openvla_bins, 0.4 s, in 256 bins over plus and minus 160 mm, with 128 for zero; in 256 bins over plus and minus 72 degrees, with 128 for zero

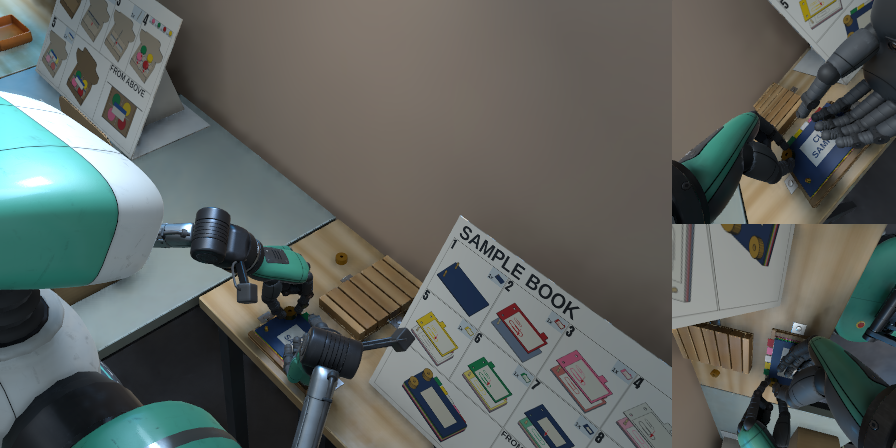R -33 162 1204, -23 -46 86, 3 88 47, 17, tips 15 31 125, 21 63 125, 4 63 125, -12 63 121, -28 65 110. L -74 137 1268, 0 72 70, -92 27 -28, 6, tips 15 -33 124, 15 -61 126, 6 -45 62, -10 -42 56, -22 -41 51. Base. Camera 1000, 4 -73 -68

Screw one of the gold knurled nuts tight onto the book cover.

128 128 128 128 128 128 50 128 128 128 128 128 128 128 129 128 128 128 128 128 128 128 128 127 128 126 168 164 0 128 131 129 128 125 129 128 128 128 128 128 128 128 128 128 128 128 128
